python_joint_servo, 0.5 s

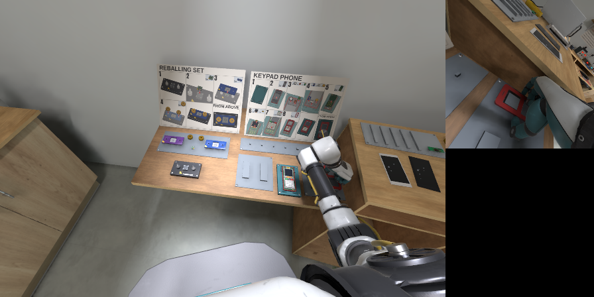R joints 11 28 73 -9 -93 103, 366 -548 6, 1 0 -100, -34 -94 0, 35, tips 15 12 111, 15 81 112, 6 44 74, -10 40 66, -21 39 59. Torso joints 448. Base. Camera 65 -21 701, 61 -12 -78, -20 -98 0
arm.servo_j([0.189, 0.488, 1.274, -0.155, -1.631, 1.789])
arm.gripper.move(0.035)
arm.move_thumb(0.015, 0.012, 0.111)
arm.move_index(0.015, 0.081, 0.112)
arm.move_middle(0.006, 0.044, 0.074)
arm.move_ring(-0.010, 0.040, 0.066)
arm.move_little(-0.021, 0.039, 0.059)
torso.move(0.448)
base.move(0.000, 0.000, 0.000)

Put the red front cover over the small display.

arm.servo_j([0.189, 0.489, 1.275, -0.154, -1.631, 1.788])
arm.gripper.move(0.028)
arm.move_thumb(0.015, 0.018, 0.108)
arm.move_index(0.016, 0.075, 0.109)
arm.move_middle(0.006, 0.044, 0.072)
arm.move_ring(-0.010, 0.041, 0.064)
arm.move_little(-0.021, 0.039, 0.057)
